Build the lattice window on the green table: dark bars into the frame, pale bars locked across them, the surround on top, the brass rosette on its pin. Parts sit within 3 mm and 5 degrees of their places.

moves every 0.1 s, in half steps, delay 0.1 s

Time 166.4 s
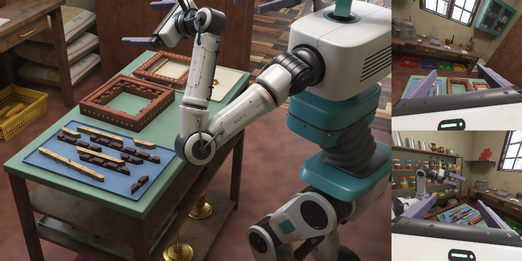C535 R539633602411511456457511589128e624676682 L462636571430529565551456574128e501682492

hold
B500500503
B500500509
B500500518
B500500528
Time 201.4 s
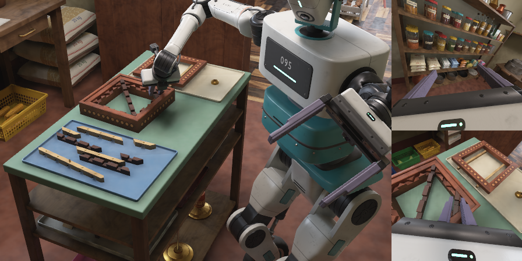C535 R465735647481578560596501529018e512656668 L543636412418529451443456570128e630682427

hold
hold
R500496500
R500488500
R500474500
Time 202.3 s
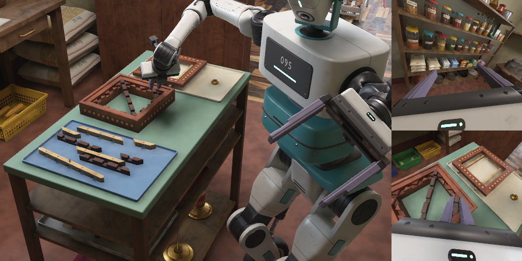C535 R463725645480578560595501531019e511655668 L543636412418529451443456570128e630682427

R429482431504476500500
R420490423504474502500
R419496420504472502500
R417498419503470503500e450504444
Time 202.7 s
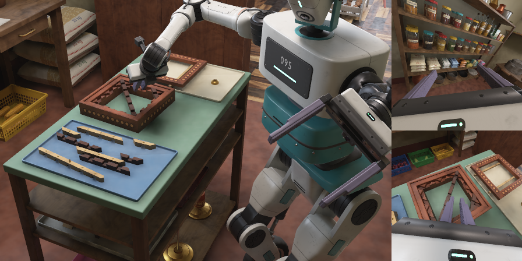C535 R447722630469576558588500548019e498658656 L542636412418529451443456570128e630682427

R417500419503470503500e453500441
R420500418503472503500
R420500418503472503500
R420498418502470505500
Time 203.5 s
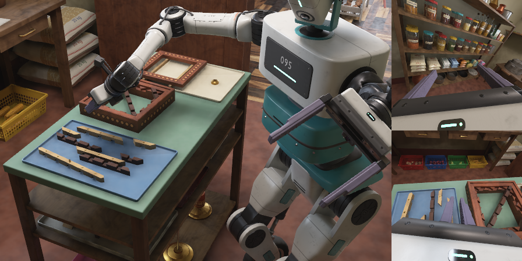C535 R409723591443571541558499581019e482660629 L542636412418529451443456570128e630682427

R435532433500476504500
R454540455500482504500
R475538476
R492526492499496502500
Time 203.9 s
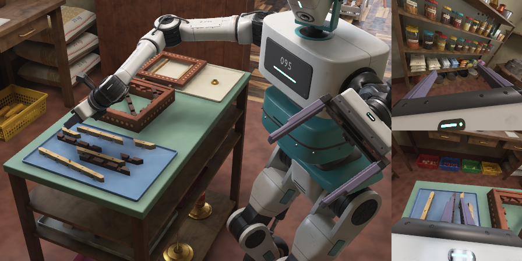C535 R399729581437569535547499588019e480664619 L542636412418530451443456570128e630681427

R498512499
hold
hold
hold
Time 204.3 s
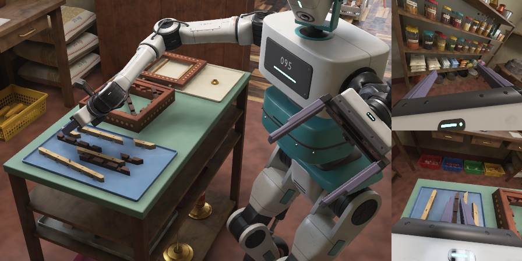C535 R398731580436569534546500589019e480664619 L542636412418529451443456570128e630682427

hold
R501506503498500499500
R501512503499498497500
R499514502
R500518500
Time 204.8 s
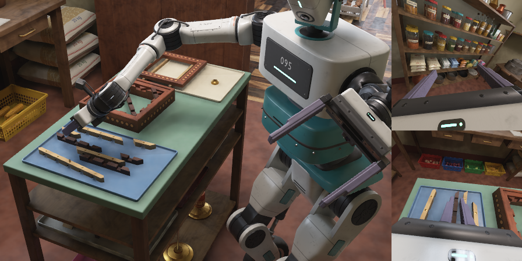C535 R399733581436570533546500589019e480665619 L542636412418529451443456570128e630682427

R500526500
R500532500
R500528500
R501520498
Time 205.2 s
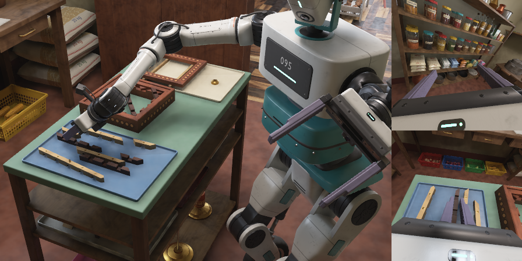C535 R399739581437570533546500589019e481668618 L542636412418529451443456570128e630682427

hold
R500502500
hold
hold
R500500500500500500482
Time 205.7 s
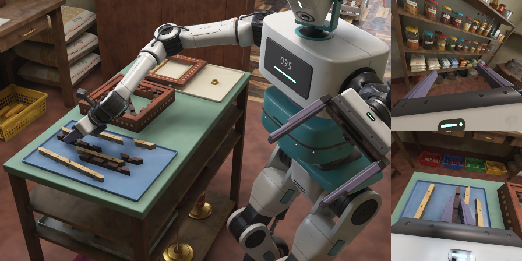C535 R398741581436570533546500589019e481668618 L542636412418529451443456570128e630682427

hold
hold
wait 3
R500494500
R500482500
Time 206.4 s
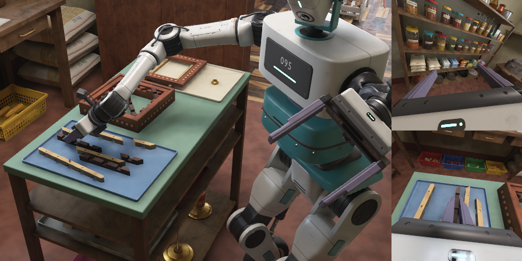C535 R399741581436570533546500589013e481668618 L542636412418529451443456570128e630682427

R499468502
R500458500
R502448505500502500500
R506440516500506500500
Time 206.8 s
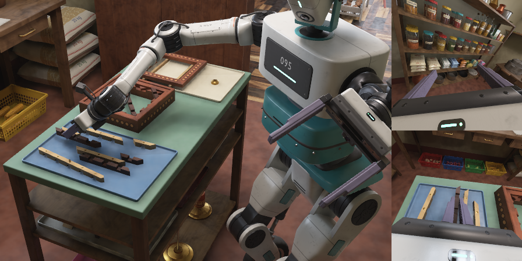C535 R399733581436570533546500589013e481664620 L542636412418529451443456570128e630682427

R515440537500514500500
R529448564500524500500
R537464583500532500500e511480541
R540478591500534500500e513482542
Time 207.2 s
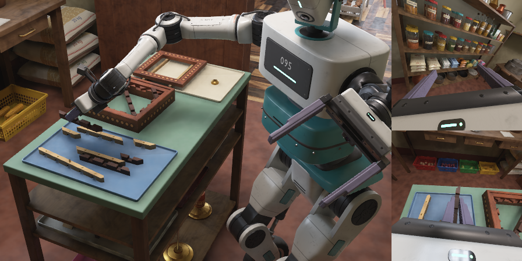C535 R403721591441570540557501582013e482659628 L542636412418529451443456570128e630682427

R541490593501536498500
R541498593501536498500
R542500591501536498500
R542500591500536500500
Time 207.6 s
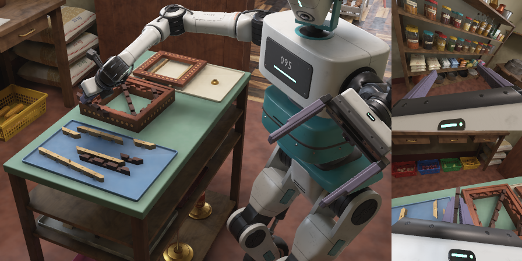C535 R412719612454570555577500564013e486658637 L542636412418529451443456570128e630682427

R542504590502534501500
R542508590503534499500
R540516584501534498500
R537526577500530500500
